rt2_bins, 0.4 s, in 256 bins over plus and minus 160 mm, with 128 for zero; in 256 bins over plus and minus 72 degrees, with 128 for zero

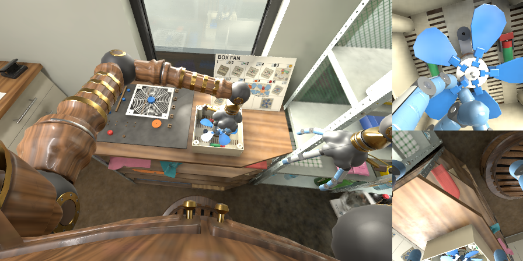R 366 -420 213, 9 15 -99, -25 96 12, 195, tips 0 -110 179, 109 0 179, 0 109 179, -109 0 179. L 526 -83 87, -1 10 -100, 85 52 4, 106, tips 0 151 152, 16 0 182, 0 26 114, -14 0 181. Base. Head 6 60. Camera 101 3 820, 49 5 -87, 10 -100 0

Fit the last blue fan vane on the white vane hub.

0 128 128 128 128 128 128 0 128 128 128 128 128 128 128 128 128 128 128 128 128 128 125 128 128 128 117 128 128 128 128 128 128 128 128 128 128 128 128 128 128 128 128 128
